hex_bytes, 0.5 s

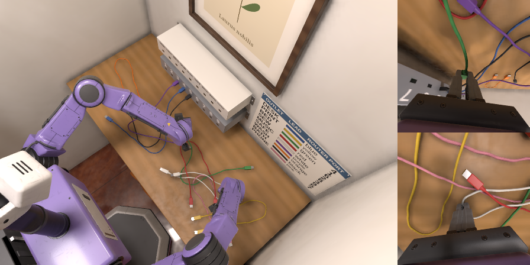R 142 1204 240, 7 99 8, -76 0 65, 4. L -72 1123 557, -8 76 64, -99 0 -12, 14. Base. Camera 1220, 1 91 40, 100 -1 0

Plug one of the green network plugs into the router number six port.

800800800800800800FFF6AD7C3709A48800ACDFFF800800800
